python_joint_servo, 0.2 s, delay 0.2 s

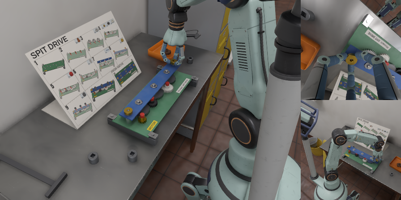R joints 37 8 104 8 60 -133, 346 -252 959, -1 0 -100, -5 100 0, 22, tips 0 -19 146, 18 10 146, -16 10 146. Torso joints 164. Base. Camera 9 547 1499, 36 -65 -67, -87 -50 1
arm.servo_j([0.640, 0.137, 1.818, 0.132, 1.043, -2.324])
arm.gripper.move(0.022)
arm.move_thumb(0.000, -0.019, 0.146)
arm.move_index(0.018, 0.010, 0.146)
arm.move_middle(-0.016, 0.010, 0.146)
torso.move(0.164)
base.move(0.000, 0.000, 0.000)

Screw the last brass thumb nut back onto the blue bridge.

arm.servo_j([0.645, 0.138, 1.817, 0.134, 1.048, -1.371])
arm.gripper.move(0.008)
arm.move_thumb(0.001, -0.005, 0.139)
arm.move_index(-0.002, 0.001, 0.135)
arm.move_middle(0.002, -0.001, 0.136)
